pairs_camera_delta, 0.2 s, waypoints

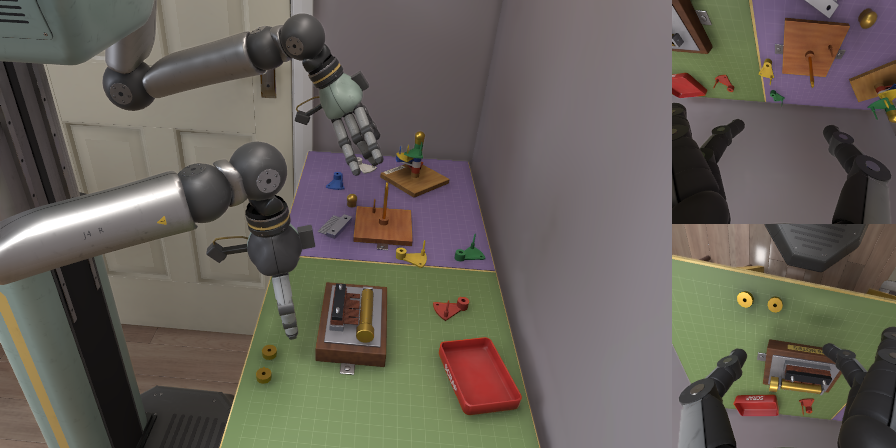R -75 124 829, 12 83 55, -16 -53 83, 89, tips 0 -54 145, 23 102 129, 0 53 147, -23 102 129. L 70 -151 1017, 54 73 41, 10 -55 83, 92, tips 0 56 145, 23 -102 129, 0 -54 147, -23 -102 129. Base. Camera 666, 3 -83 -56

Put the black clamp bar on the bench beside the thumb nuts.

R: position x=+9 y=-7 z=+3 rotation rx=+3.1 ry=+21.4 rz=+10.7 grip=+4 thumb thumb_x=+0 thumb_y=-2 thumb_z=+0 middle middle_x=+0 middle_y=+1 middle_z=+0 | L: position x=+0 y=+0 z=+0 grip=+1 thumb thumb_x=+0 thumb_y=+0 thumb_z=+0 index index_x=+0 index_y=+0 index_z=+0 middle middle_x=+0 middle_y=-1 middle_z=+0 ring ring_x=+0 ring_y=+0 ring_z=+0 | base forward=+0 left=+0 turn_left=+0.0
